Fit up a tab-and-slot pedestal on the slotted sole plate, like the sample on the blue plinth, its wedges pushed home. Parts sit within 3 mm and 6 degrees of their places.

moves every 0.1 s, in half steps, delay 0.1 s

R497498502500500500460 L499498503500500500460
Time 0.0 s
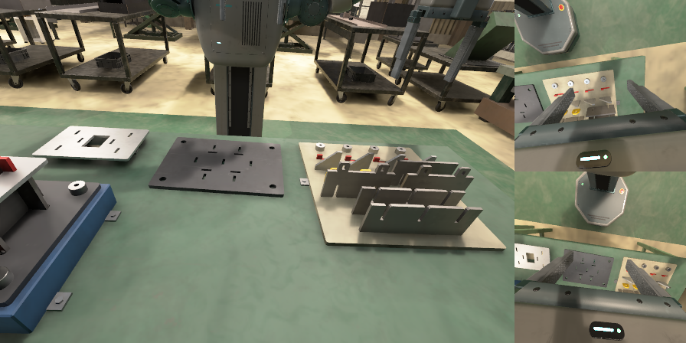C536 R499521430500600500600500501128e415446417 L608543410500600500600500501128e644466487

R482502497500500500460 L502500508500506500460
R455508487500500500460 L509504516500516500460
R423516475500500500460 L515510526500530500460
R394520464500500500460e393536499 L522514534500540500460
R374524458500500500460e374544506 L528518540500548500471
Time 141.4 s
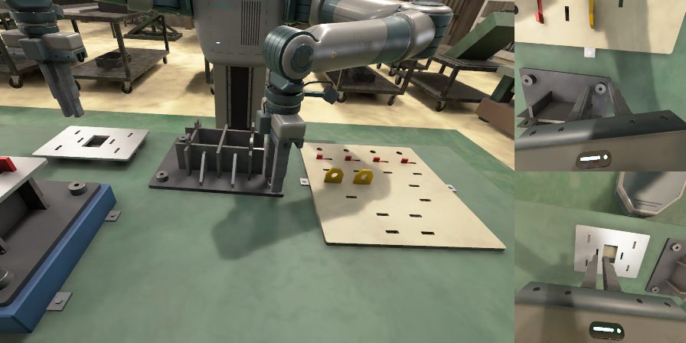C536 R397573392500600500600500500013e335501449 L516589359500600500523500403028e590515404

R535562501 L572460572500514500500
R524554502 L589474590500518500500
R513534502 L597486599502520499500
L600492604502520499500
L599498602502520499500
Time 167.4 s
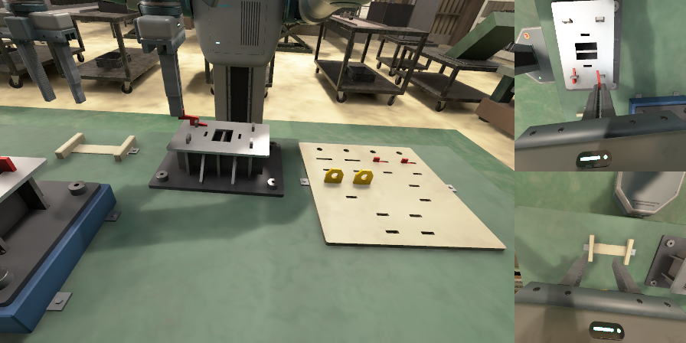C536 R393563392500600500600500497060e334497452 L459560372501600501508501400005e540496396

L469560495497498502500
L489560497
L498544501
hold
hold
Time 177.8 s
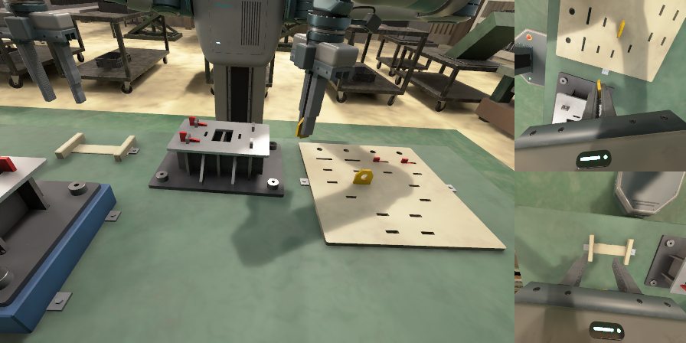C536 R394563392500600500600500497060e333498452 L527564370498600500548501412006e603499411

L409496523502446503500
L408498521502448503500
L408498521502448503500
L408498521502446503500
L409498523502446503500e433490472
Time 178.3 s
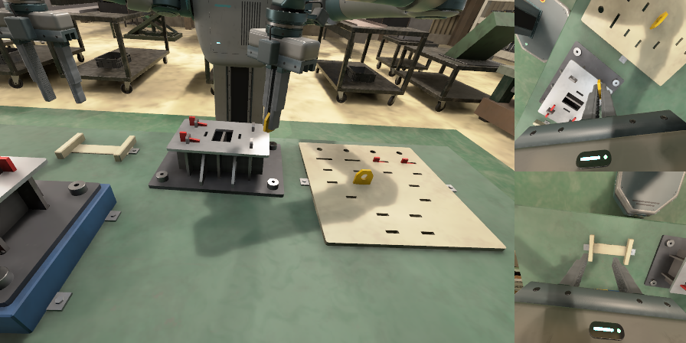C536 R394563392500600500600500497060e333498452 L509564374496600500575503434006e591498405

L409498523503446505500e432486475
L408498521503448505500e430490476
L410498520503448505500
L410502520503446505500
L411504522504446502500
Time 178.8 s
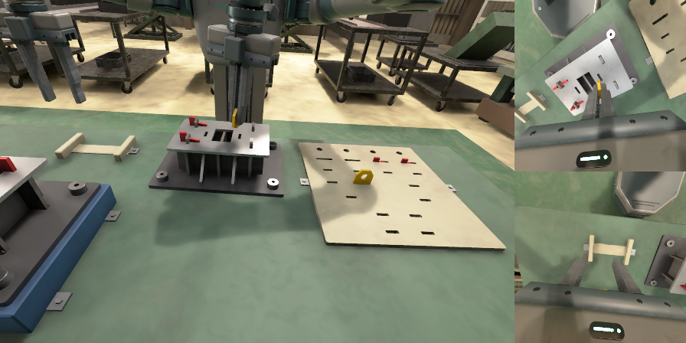C536 R394563392500600500600500497060e333498452 L491564378493600500594507465006e577496400

L415510521504450502500
L421516520504454502500
L439526514502464503500
L458532511502474503500
L477526509
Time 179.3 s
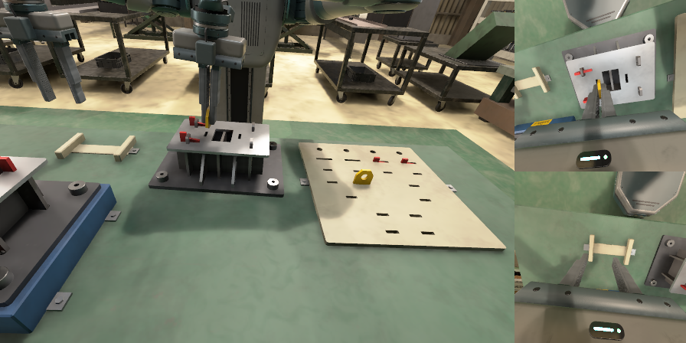C536 R393563392500600500600500497060e333498452 L476568381492600501599508494006e565497397

hold
hold
hold
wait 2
L503504501
L503510501
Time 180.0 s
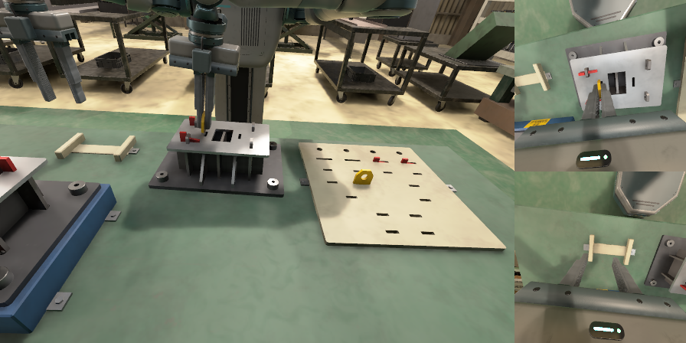C536 R394563392500600500600500497060e333498452 L475570381491600501600509497006e565499397

L503514501
L503512501
hold
L505502501
L508502502
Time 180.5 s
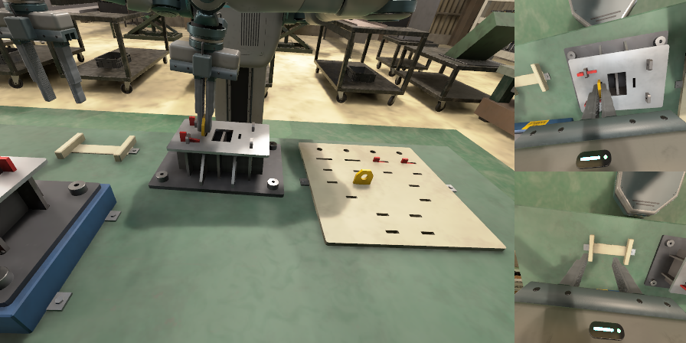C536 R394563392500600500600500497060e333498452 L475572381491600501600509497006e565500397

L510502501
L512502500
L510504501499500498500
L505504501499500494500e487494498
L504504502498500489500e470486496
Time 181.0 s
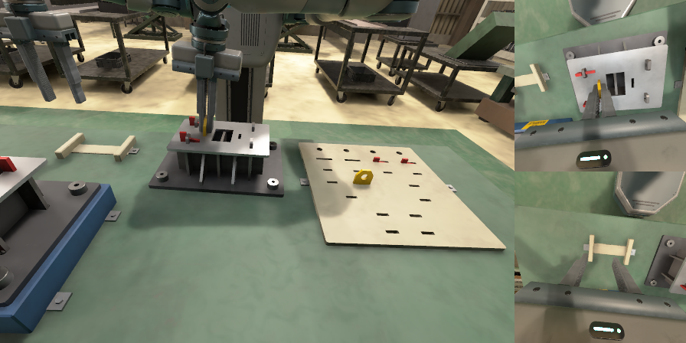C536 R394563392500600500600500497060e333498452 L476572381491600500600509496006e566500397

L499504503498500485500
L498504501500500484500
L498502501
hold
L501500502499500498500
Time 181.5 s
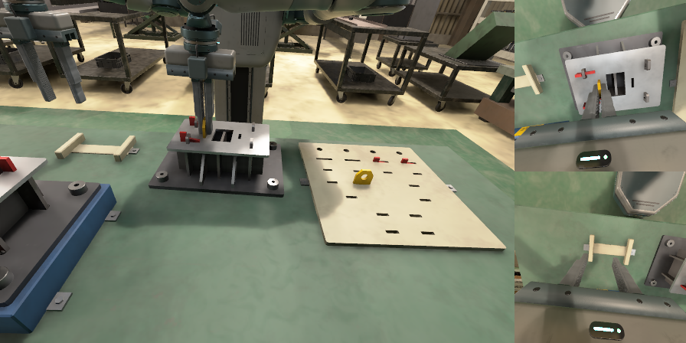C536 R394563392500600500600500497060e334498452 L476573381500600500600500497006e559498397

hold
L501500502
hold
L501500502500500500512
hold
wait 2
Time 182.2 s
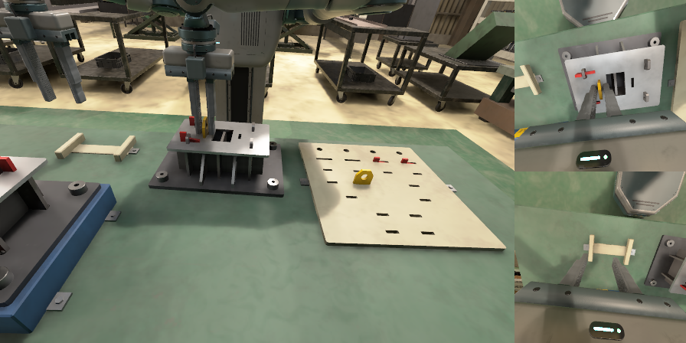C536 R394563392500600500600500497060e333498452 L476573381500600500600500496018e559498396

L502494503
L502468503
L504438502
L511412503500496500500
L525404504500490500510
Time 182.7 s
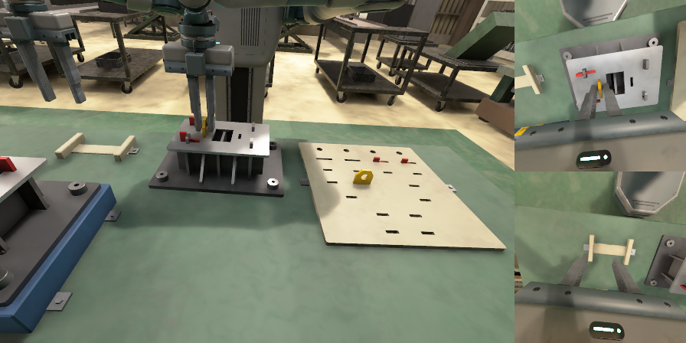C536 R394563392500600500600500497060e333498452 L476568381500600500600500497018e559494397

L555424507500478500500
L584454509500466500500e577468520
L608488511500456500500
L623510512500450500500
L628526514500446500500
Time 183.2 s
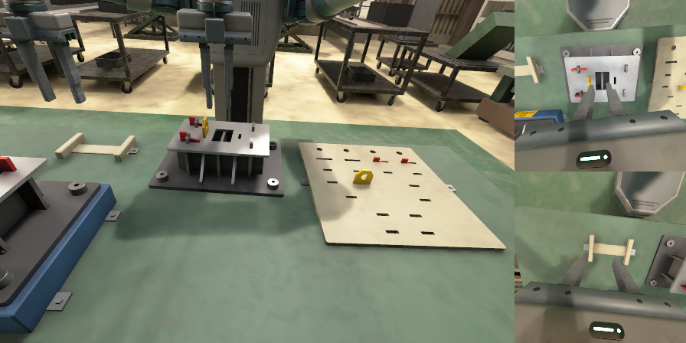C536 R394563392500600500600500497060e333498452 L488558382500600500599500515028e574488401

L631532514500446500500
L629534515500446500500
L629534515500446500500e613518548
L631536514502446499500e609518552
L631536514502446499500
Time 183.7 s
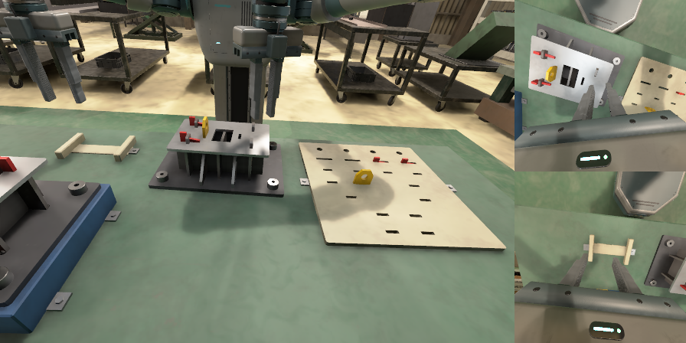C536 R394563392500600500600500497060e333498452 L513564384500600499587500549028e597491409

L631536514502446499500
L631536514500446500500
L631536514500446500500
L631536514500446500500
L629534515500446500500e586524577
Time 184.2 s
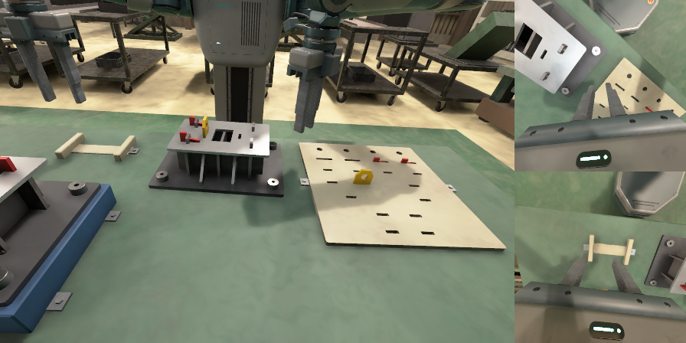C536 R394563392500600500600500497060e333498452 L539571386500600500563500577028e618497423

L631534514499446498500e581520580
L629536515501446497500
L631536514499446498500
L630538513500446500500
L628540514500448500500
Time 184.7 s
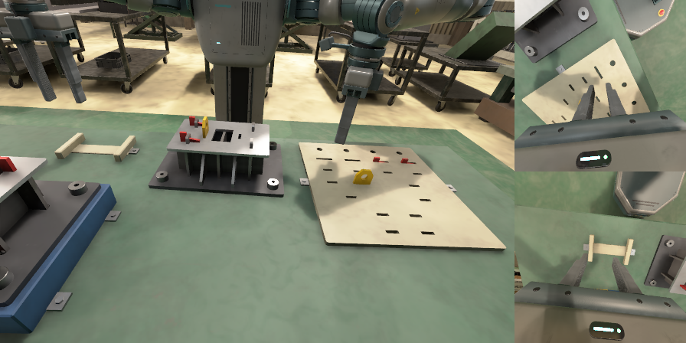C536 R394563392500600500600500497060e333498452 L564578388500600500532500595028e634502439

L623548512500450500500
L611558512499454498500
L580562511499466498500e525522543
L549560509e512520521
L521542504
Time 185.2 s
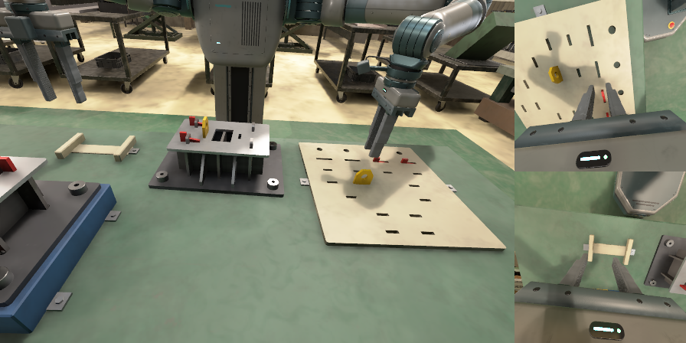C536 R394563392500600500600500497060e333498452 L585589390500600500502500600028e642507452

hold
L501508502500498500500
hold
hold
L501498502500500500472
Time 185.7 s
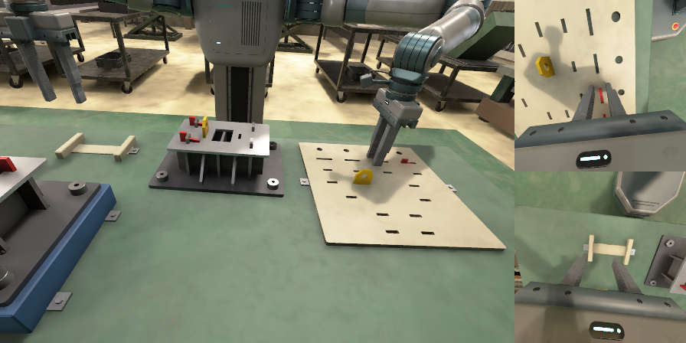C536 R394563392500600500600500497060e333498452 L586593390500600500499500600028e642508452

hold
hold
hold
L499494503
L498474501
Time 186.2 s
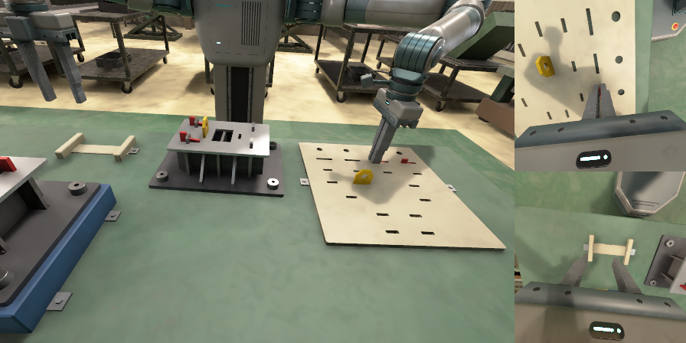C536 R394563392500600500600500497060e333498452 L587593390500600500499500600005e642508452

L497452502500504500500
L489440502500512500500
L480440502500524500500
L471452503500536500500
L463464500500544500500
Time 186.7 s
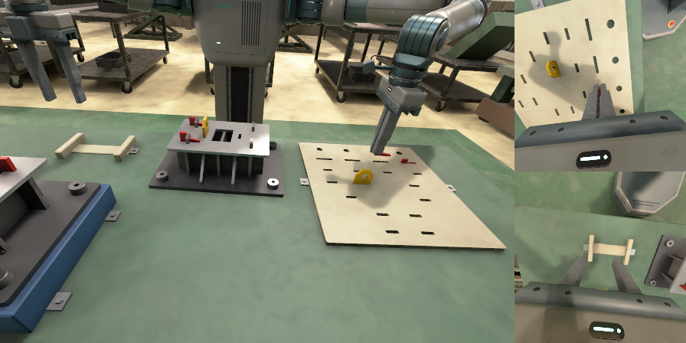C536 R394563392500600500600500497060e333498452 L584584390500600500509500600005e642505452

L460476502500550500500
L459484501500552500500e483488471
L459486501500552500500e483488471
L459486501500552500500e479484468
L457486502500552500500e479490468
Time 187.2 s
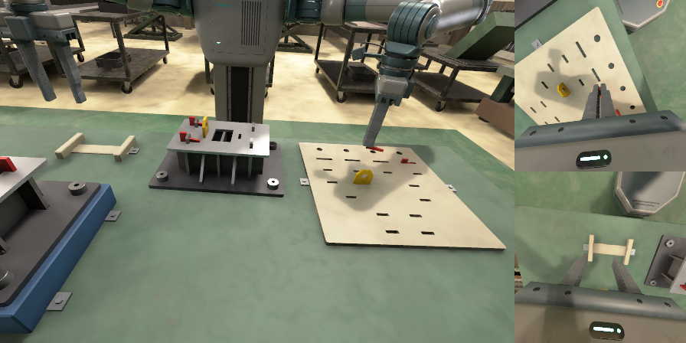C536 R394563392500600500600500497060e333497452 L576580390500600500542500591005e639503447

L458486503500552500500e480494470
L458488503500552500500e480496470
L458488503500552500500e477492467
L460488502500552500500
L459486501500552500500
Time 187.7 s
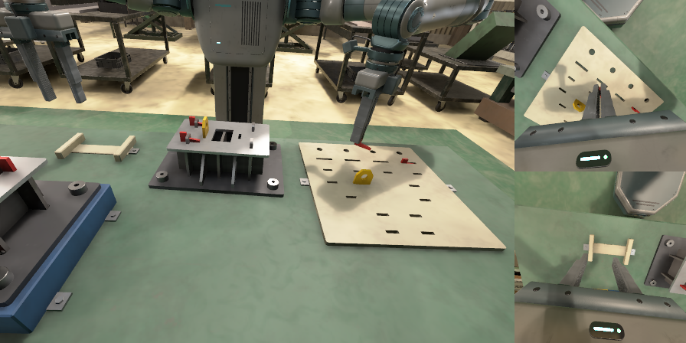C536 R394563392500600500600500497060e333498452 L568578390500600500571500571005e635501441

L459486501500552500500
L459486501500552500500
L457488502500552500500
L458488503500552500500
L458488503501552502500
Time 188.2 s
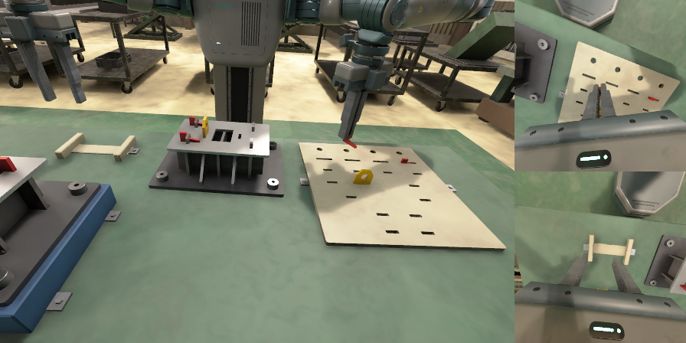C536 R394563392500600500600500497060e333498452 L560576390501600500591500542005e631500436

L460488502501552502500
L459488501501552502500e473492469
L459488501500552500500e473490469
L459486501498552501500e471488470
L457486502498552501500
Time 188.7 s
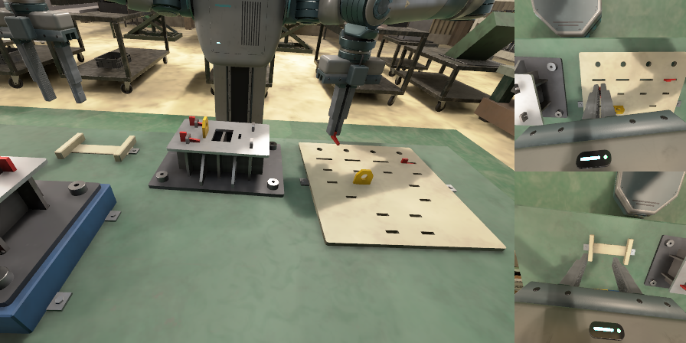C536 R394563392500600500600500497060e333497452 L552574390500600500600500508005e626499431

L457486502498552501500
L458488503500552500500
L460488502500552500500
L460488502500552500500
L459486501500552500500
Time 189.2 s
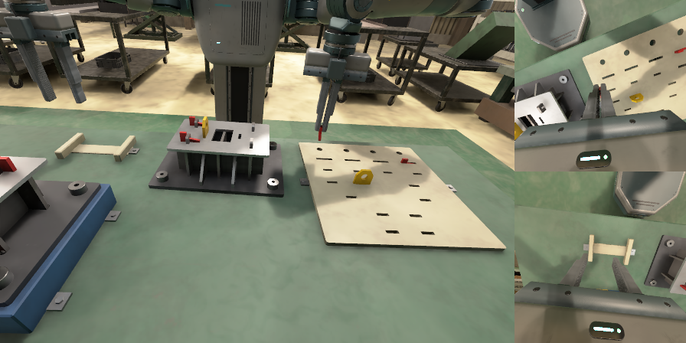C536 R394563392500600500600500497060e333497452 L544572390500600500596500473005e621497425

L460486502500552500500
L460488502500552500500e465490472
L460488502500552500500
L459488501500552500500
L459486501500552500500
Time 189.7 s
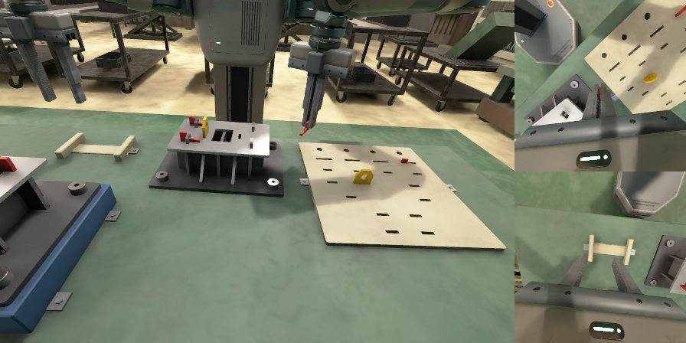C536 R394563392500600500600500497060e333497452 L536569390500600500581500441005e615496420

L459486501500552500500
L460486502498552501500
L458488503498552501500
L460488502500552500500
L460488502500552500500
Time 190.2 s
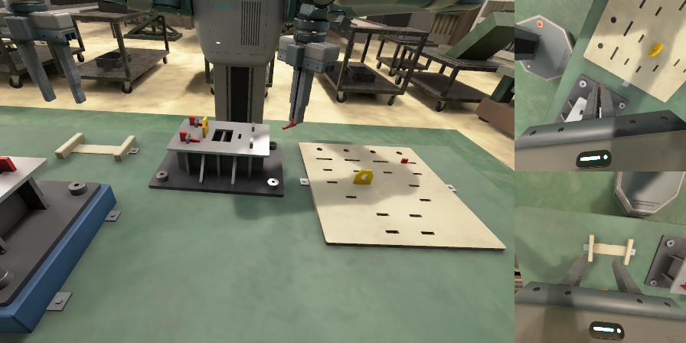C536 R394563392500600500600500497060e333497452 L527567390500600500555500417005e608495416

L460488502501552502500
L459488501501552502500e464496477
L460492502500552500500e465492479
L464498502498548501500e466496481
L467508503498542501500e471506482
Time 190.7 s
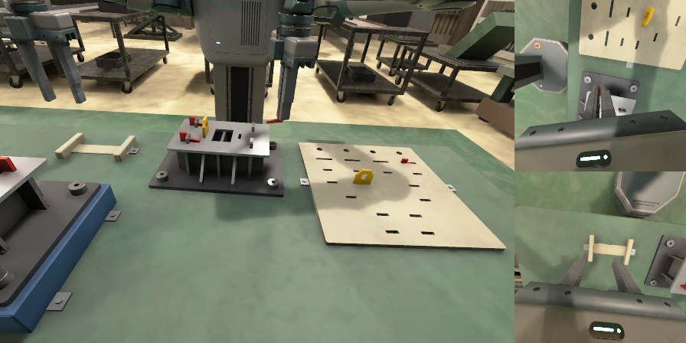C536 R394563392500600500600500497060e333498452 L519566390500600500523500403005e602494411

L476522502498532501500
L485532502500520500500
L494528501
hold
hold
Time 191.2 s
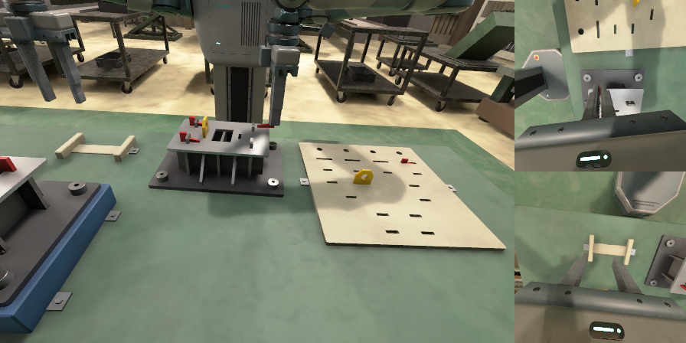C536 R394563392500600500600500497060e333498452 L516570390500600500509500400005e599497409

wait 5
L504500502
L504500502500502500500
hold
hold
hold
L497500502
L493504504
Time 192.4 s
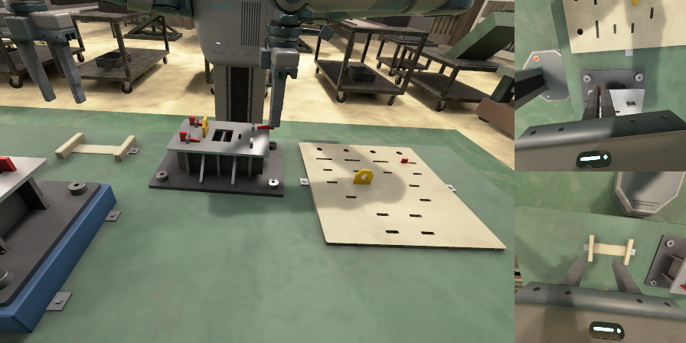C536 R394563392500600500600500497060e333498452 L516571390500600500508500400005e599497409

L490504503
L490502503
L493500504
L497498506
L498498508
